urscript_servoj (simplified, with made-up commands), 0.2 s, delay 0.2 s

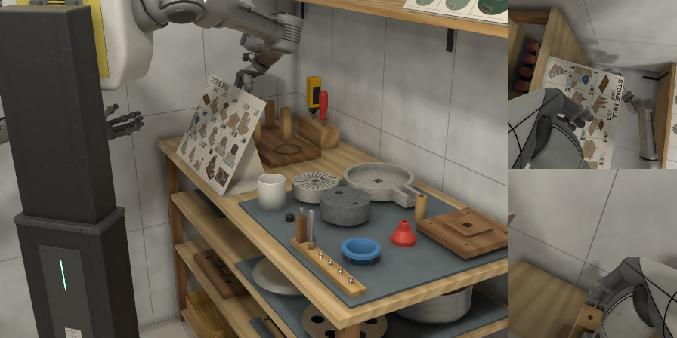R joints 60 37 -65 66 96 -44 -13, 748 -134 956, -19 20 -96, 71 70 0, 23, tips 15 29 134, 26 67 135, 7 68 135, -11 46 60. L joints -41 13 -15 132 102 -40 40, 295 62 1035, 20 -85 49, -84 11 53, 104, tips 9 10 133, 25 -112 135, 6 -113 135, -11 -113 131. Torso joints 888. Base. Camera -1188 -829 1520, 88 30 -37, 31 -95 -3
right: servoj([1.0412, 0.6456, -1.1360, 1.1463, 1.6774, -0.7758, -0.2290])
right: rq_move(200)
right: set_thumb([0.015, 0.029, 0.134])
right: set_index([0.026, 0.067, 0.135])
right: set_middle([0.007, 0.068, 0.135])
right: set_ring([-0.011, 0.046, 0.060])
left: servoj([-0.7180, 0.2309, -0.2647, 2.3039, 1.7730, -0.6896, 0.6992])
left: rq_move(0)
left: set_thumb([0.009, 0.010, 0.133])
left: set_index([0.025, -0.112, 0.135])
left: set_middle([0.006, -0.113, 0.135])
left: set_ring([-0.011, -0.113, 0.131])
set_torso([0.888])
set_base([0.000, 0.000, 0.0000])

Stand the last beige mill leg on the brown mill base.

right: servoj([1.0371, 0.6425, -1.1375, 1.1418, 1.6726, -0.7723, -0.2309])
right: rq_move(235)
right: set_thumb([0.012, 0.051, 0.127])
right: set_index([0.024, 0.056, 0.132])
right: set_middle([0.006, 0.058, 0.131])
left: servoj([-0.7177, 0.2307, -0.2643, 2.3034, 1.7739, -0.6901, 0.6986])
set_base([0.000, 0.000, 0.0002])
